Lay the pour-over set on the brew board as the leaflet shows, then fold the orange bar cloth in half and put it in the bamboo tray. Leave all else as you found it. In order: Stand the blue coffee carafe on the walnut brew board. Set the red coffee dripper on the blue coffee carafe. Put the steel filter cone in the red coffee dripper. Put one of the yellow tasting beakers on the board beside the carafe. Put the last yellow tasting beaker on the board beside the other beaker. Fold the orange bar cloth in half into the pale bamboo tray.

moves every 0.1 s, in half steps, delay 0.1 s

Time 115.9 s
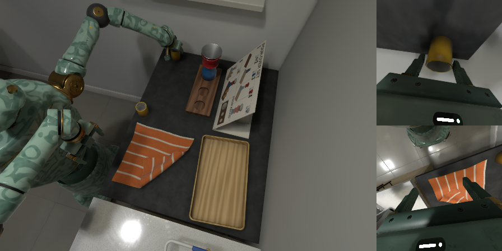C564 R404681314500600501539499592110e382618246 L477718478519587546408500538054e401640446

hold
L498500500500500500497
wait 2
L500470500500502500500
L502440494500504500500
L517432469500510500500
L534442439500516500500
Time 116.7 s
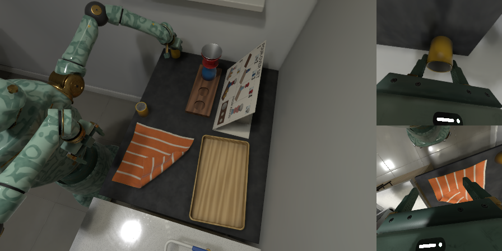C564 R404681314500600501539499592110e382618246 L477712478520587546408500540054e400636445

L547462419500518500500
L553478412500518500500
L553486410500516500500
L553486410498516498500
L553484408498516498500
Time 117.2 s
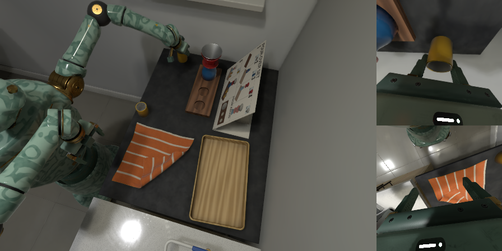C564 R404681314500600501539499592110e382618246 L490703457526587543415499553054e407634441

L553484408500516498500
L553486408500518500500
L553486408498518500500
L553484408498516498500
L553488408498516498500
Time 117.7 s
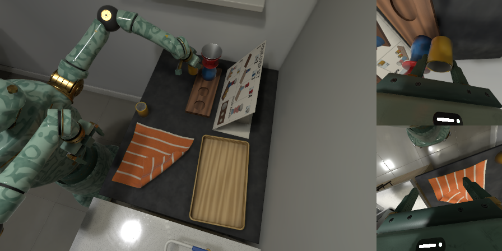C564 R404681314500600501539499592110e382618246 L505699431532587538425499566054e420631428

L549510413500520498500
L542534427500522498500
L527546455498518498500
L511546482498512498500
L502528498
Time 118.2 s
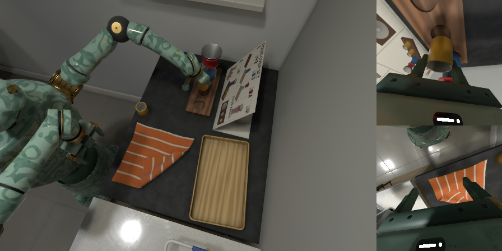C564 R404681314500600501539499592110e382618246 L517705411539587532437500578054e431633416

hold
L498498500
hold
hold
L500498502
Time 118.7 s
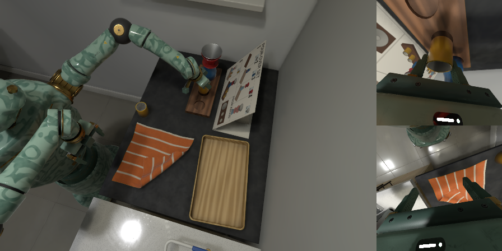C564 R404681314500600501539499592110e382618246 L518709410540587530439501579054e432634416

hold
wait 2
L500502498502500502500
L500506498
L500508498
L500508500
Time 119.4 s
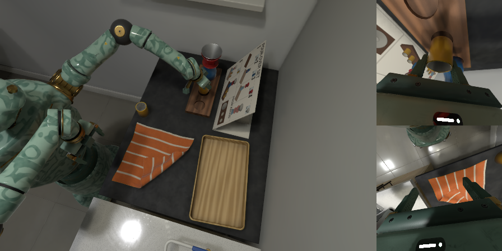C564 R404681314500600501539499592110e382618246 L518710410539587531439499579054e433635415

L500510500
L498510500
L498508500
L498508500
L498510500
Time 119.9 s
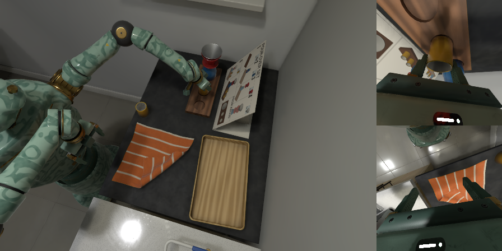C564 R404681314500600501539499592110e382618246 L518713410539587531439499579054e434636414

L498510500
L498508500
L498506500
hold
L500500500500500500500
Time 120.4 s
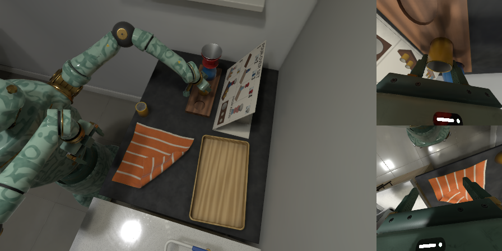C564 R404681314500600501539499592110e382618246 L518715410540587531439500579054e434637414

hold
hold
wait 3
L498500502500500502523
hold
hold
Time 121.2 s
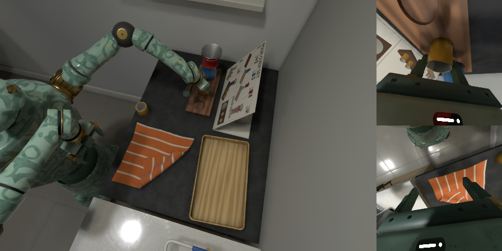C564 R404681314500600501539499592110e382618246 L518715410539587531439499579056e434637414

hold
L498496500
L500474500
L498446498
L470444487496500504500
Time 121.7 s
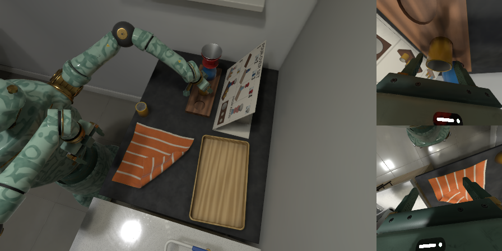C564 R404681314500600501539499592110e382618246 L518713410539587531439499579077e434636414

L435460476492500512508
L411478469490500516500
L401492465488500516500
L395500463488500516500
L393500461490500516500
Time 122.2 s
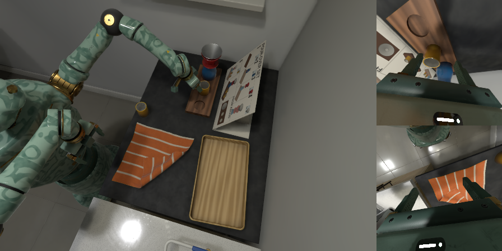C564 R404681314500600501539499592110e382618246 L501704404531592524439500580077e424628422

L395500463489500518500
L395500463487498518500
L393500463487498518500
L393500461490500516500e465492523
L393500461490500516500
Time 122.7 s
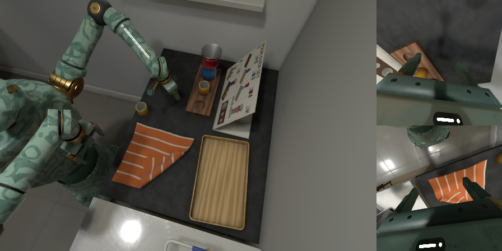C564 R404681314500600501539499592110e382618246 L473704393518597514439500579085e413623429

L395500463489500518500
L395498463489500518500
L397498463487500518500
L413500469490500514500
L433500478494500512500
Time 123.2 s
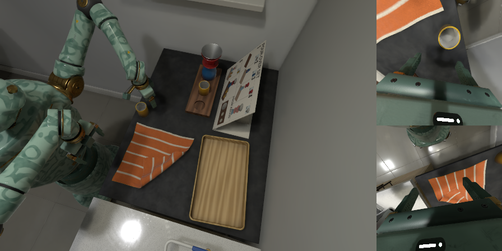C564 R404681314500600501539499592110e382618246 L446704382504600503439500580085e403620433

L460500487496500508500
L484500494
hold
hold
hold
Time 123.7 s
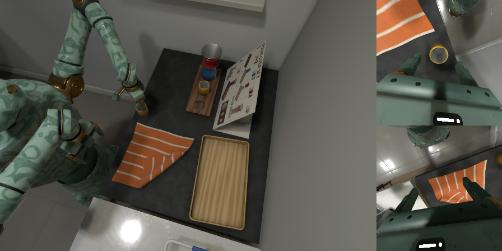C564 R404681314500600501539499592110e382618246 L436704379499600500440500580085e401619434

L498518500e512514504
L498538500e522522505
L498548502e526524503
L498548502e528524499
L498542500e526522501
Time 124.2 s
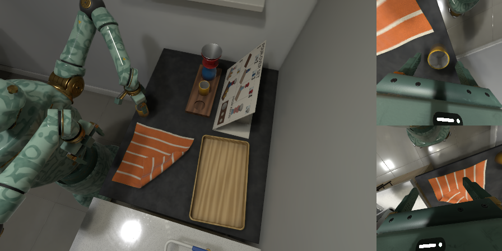C564 R404681314500600501539499592110e382618246 L436713379499600500439499580085e405623435

L498536500
L498522500
L498508500500498500500
hold
L500500500
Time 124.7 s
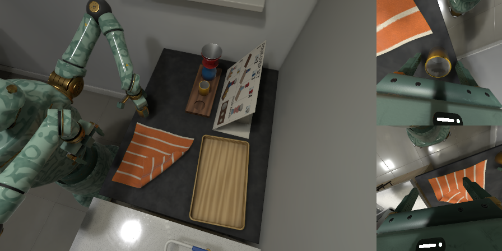C564 R404681314500600501539499592110e382618246 L436719379499600500439499579085e410627435

L500500500500500500466
hold
hold
hold
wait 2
L504472500500508500500
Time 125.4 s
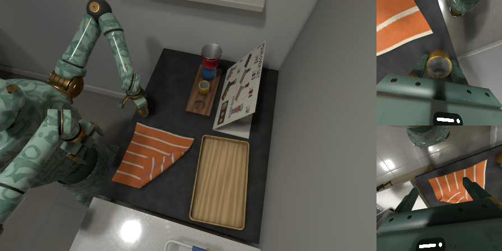C564 R404681314500600501539499592110e382618246 L436720379499600500439499579054e410627435

L514450500500518500500
L548458504498536498500
L582478509498552498500
L600490511500560500500e540538495
L606492511500562500500
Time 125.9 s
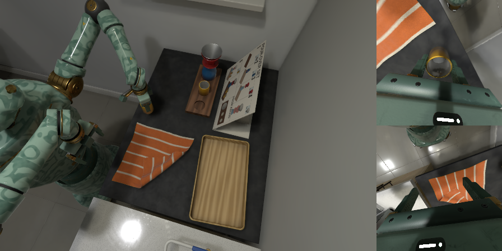C564 R404681314500600501539499592110e382618246 L446711380499600499461500592054e410628435

L606492509500560498500
L606492509498560498500
L606494511498562498500
L606494511500562498500
L606494511500560496500
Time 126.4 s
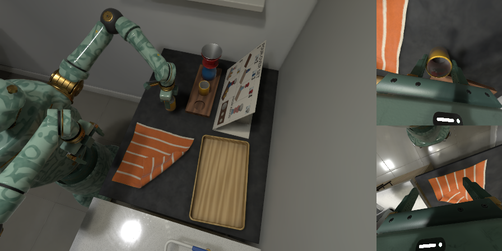C564 R404681314500600501539499592110e382618246 L475710383498600499518501598054e423634429

L606494509500560496500
L606494511500560498500
L600498509500558498500
L572506506500548496500
L544512503500536496500
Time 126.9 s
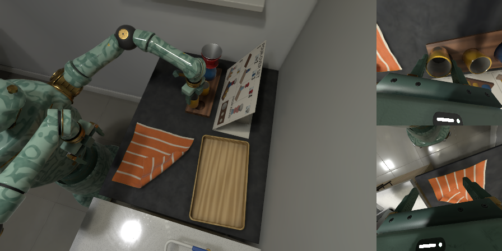C564 R404681314500600501539499592110e382618246 L503708386498600500568502573054e437641412

L522506503500520498500
hold
hold
hold
hold
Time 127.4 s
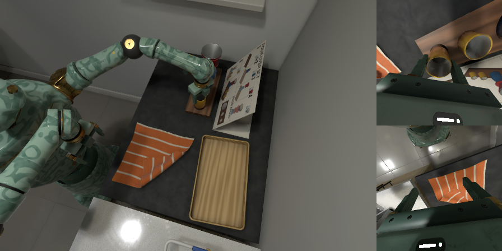C564 R404681314500600501539499592110e382618246 L509710387499600500580501561054e441645407

L500500500
L500504500502500498500
L500506500
L498508500
L498510500
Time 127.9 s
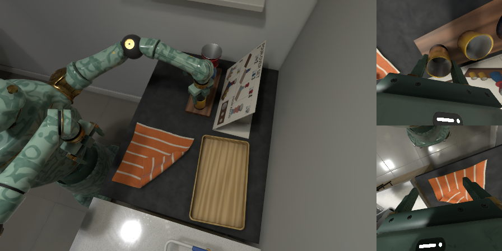C564 R404681314500600501539499592110e382618246 L509711387500600501579500561054e441646407

L498510500
L498508500
L498508500
L498510500
L498510500
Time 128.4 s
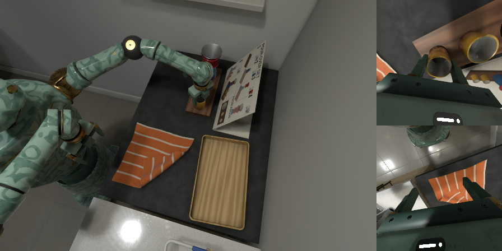C564 R404681314500600501539499592110e382618246 L509715387500600501580500561054e441647407

L500508500
L500506502
hold
L500500500
L500500502
hold
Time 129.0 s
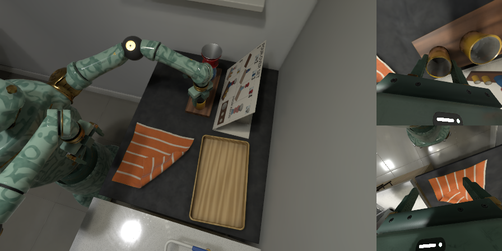C564 R404681314500600501539499592110e382618246 L509716387500600501580500561054e441648407

hold
hold
hold
R514512500500504500460 L498500502500500502524
R528524499500508500460 L498496502
R536530499500510500460 L500470500
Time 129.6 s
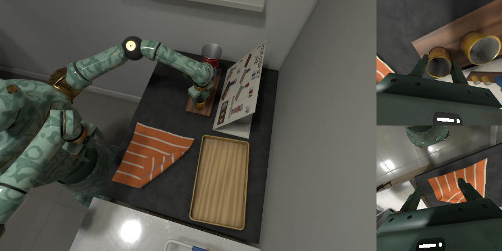C564 R406683314500600501541499591074e383618246 L509716387499600501580500561068e441648407

R538532497500512498460 L496440496
R540536499500514498460 L474430487500508498500e483470523
R546540499500514500470 L451442478500518500480e473472541
R550542500500514500500 L427474470500520500500e466478553
R550542498500514498500 L409506459500518500478e466488555
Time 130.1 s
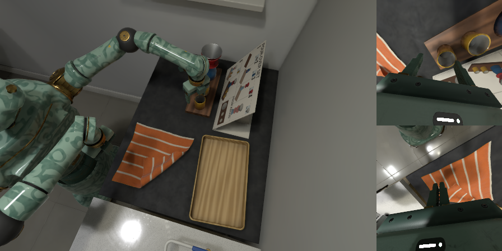C564 R418693314500600501551500586004e388625249 L502702384500600501584500554061e437642412

R548540498500514498500 L401520457500518502500
R548540498500514498500 L397522457500518502500
R548540500500514498500 L397522457498518502500
R548540500500514498500 L399522457498518502500
R548542500500514498500 L399524455500518502500
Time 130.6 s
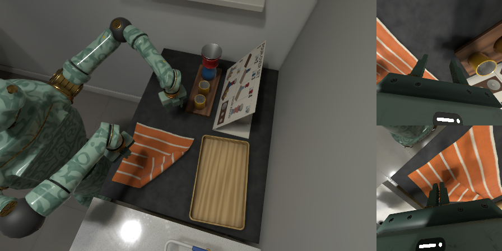C564 R432705313500600500562500578004e394634253 L476708372501600501592499539054e429640424

R546544497500514498500 L399524455500516502500e496508510
R544544497500516498500 L397524457500516502500e498506508
R542544499500514498500 L399524457498518502500
R532542501500512498500 L403530459498520502500
R522540501502512498500 L409540463500518502500
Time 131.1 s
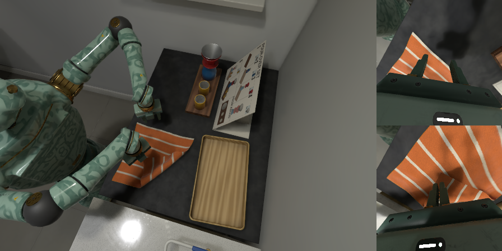C564 R444717313500600500572500569004e399644259 L450714360501600501597499523054e428640426

R514536500500510500500 L435546474500516502500
R508530500500508500500 L464546485498512502500
R504516500 L486530496498506502500
L494510500
R498498500
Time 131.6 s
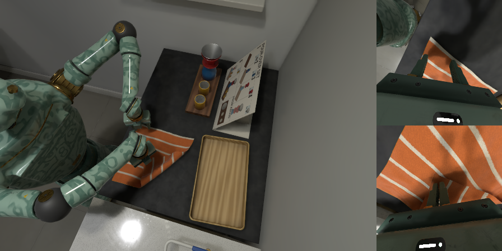C564 R447725313500600500577500564004e401650262 L439724355500600501599500513054e432641421

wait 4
R498498500
R496498500
hold
hold
hold
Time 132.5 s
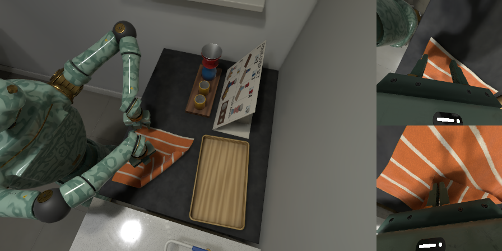C564 R447725313500600500577500564004e401650261 L438724355500600500599500513054e432641421

R500506500 L500508500
R500514500 L500518500e506514500
R500516500 L498522500e508518498
R500514500 L498520502
R498508500 L498510502
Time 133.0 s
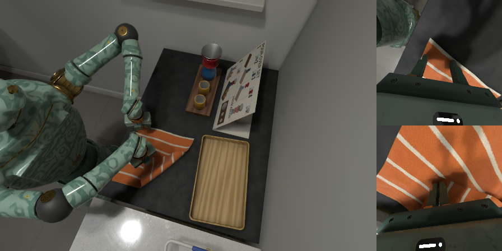C564 R447728313500600500577500564004e401652261 L439728355500600500599500513054e433643421

hold
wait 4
R500500500
R500502500
R500504498
R512502484500500496500
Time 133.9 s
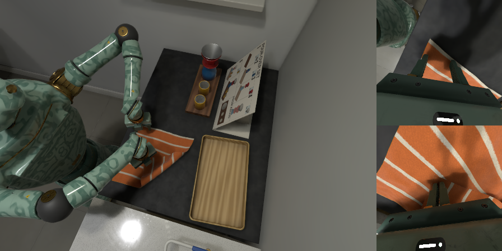C564 R447729313500600500577500564004e401653262 L439729355500600500599500513054e433644420

R525502469500500494500
R531502459500500492500
R535500455500500492500
R535500455500500492500
R535500455500500492500
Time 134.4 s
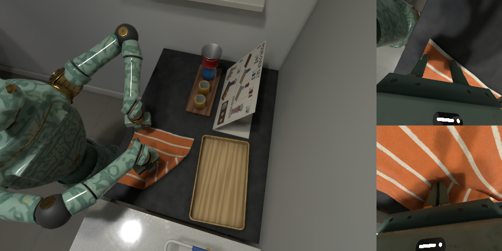C564 R453729305505600501577495564004e401654257 L438729355500600500599500513054e433644421

R535500457498500492500
R535500457498500492500
R535498457500500492500
R535498455500500492500
R535498455500500492500
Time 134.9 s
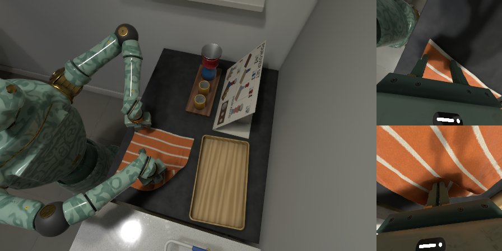C564 R463729294511599501577490564004e400656252 L438729355500600500599500513054e433644421

R533498457500500492500
R533498459500500492500
R533496459500500492500
R529496465500500492500
R523498473500500494500
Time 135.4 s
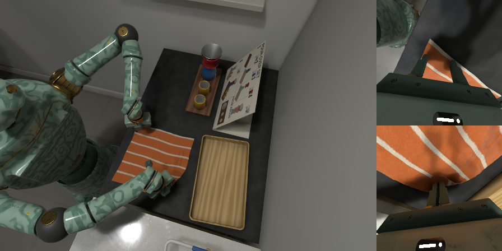C564 R472728282518598502576485563004e400660249 L438729355500600500599500513054e433644421

R512498484
hold
hold
hold
hold
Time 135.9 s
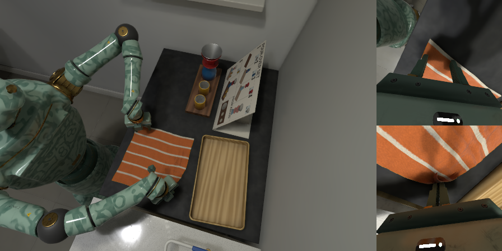C564 R476728278521598502575483563004e400661248 L438729355500600500599500513054e433644420

hold
R498472500 L500472500
R494448500500502500500 L496446496500502500500
R472440497500514502500 L481438479500508500500
R448450496502526506540 L465446461500514500500
R424470494504534510540 L452462440500518500500e516462440
